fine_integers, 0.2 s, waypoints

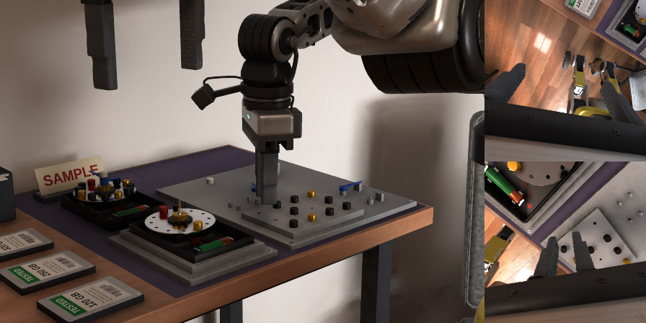R 375 -41 917, 1 0 -100, 71 -70 1, 22. L 298 271 1142, 0 0 -100, 0 -100 0, 110. Base. Camera -190 824 1266, 55 -79 -28, -82 -57 -1
37454,-4127,91678,28939,12136,90,2193,29833,27105,114221,31398,-24,-7,11000,0,0,0

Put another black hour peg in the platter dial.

34764,-5609,90678,28944,12123,-28,2193,29838,27121,114195,31404,-23,-9,11000,-13,7,0
